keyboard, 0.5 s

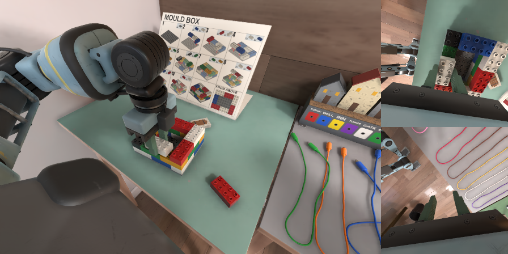R 468 220 -136, 1 100 -1, 87 0 49, 41. L -79 307 262, -1 100 -1, 48 1 87, 31. Base. Head 38 43. Camera 375, 0 69 73, 100 0 0

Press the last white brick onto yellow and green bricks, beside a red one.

L> d8 f2 s3 x31
